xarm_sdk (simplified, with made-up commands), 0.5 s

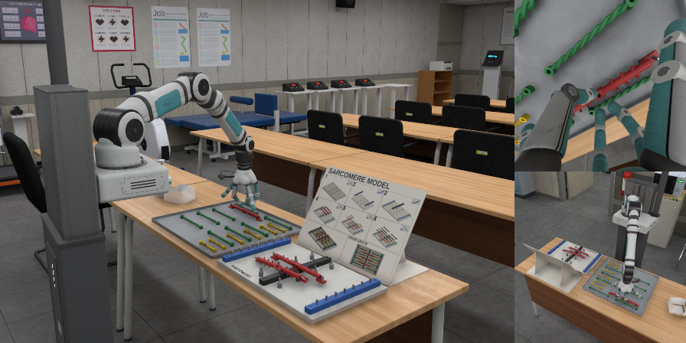R 647 308 770, 0 0 -100, 100 8 0, 25, tips 0 -20 146, 113 -37 129, 12 17 147, -12 17 147, -113 -37 129. Base. Camera -332 -1441 1404, 50 83 -24, 86 -51 -1
arm.set_servo_cartesian([646.9, 307.7, 770.1, 179.7, 0.2, 94.7])
arm.set_gripper_position(134)
arm.move_thumb(0.0, -20.3, 146.4)
arm.move_index(113.2, -37.1, 128.7)
arm.move_middle(12.2, 16.5, 146.6)
arm.move_ring(-12.1, 16.6, 146.6)
arm.move_little(-112.8, -36.7, 128.8)
base.move(0.0, 0.0, 0.0)

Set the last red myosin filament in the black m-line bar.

arm.set_servo_cartesian([647.0, 307.6, 762.2, 180.0, 0.0, 94.7])
arm.set_gripper_position(136)
arm.move_thumb(0.0, -20.0, 146.9)
arm.move_index(113.9, -36.8, 128.0)
arm.move_middle(12.4, 16.1, 146.7)
arm.move_ring(-12.3, 16.9, 146.8)
arm.move_little(-113.5, -36.4, 129.0)
base.move(0.0, -0.1, 0.0)
